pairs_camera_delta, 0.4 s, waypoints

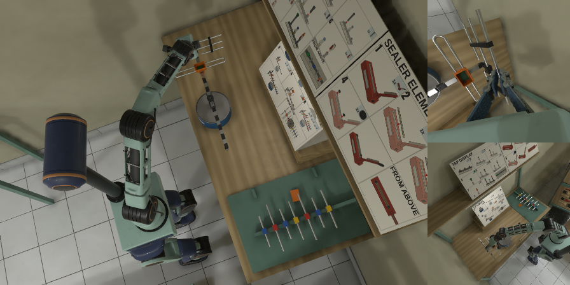R -92 -425 1744, 9 -33 94, -30 -91 -29, 6. Base. Camera 1782, -11 -31 -94

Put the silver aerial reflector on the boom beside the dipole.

position x=-1 y=+2 z=+14 rotation rx=+0.1 ry=+0.0 rz=+0.0 grip=-6 | base forward=+0 left=+0 turn_left=+0.0
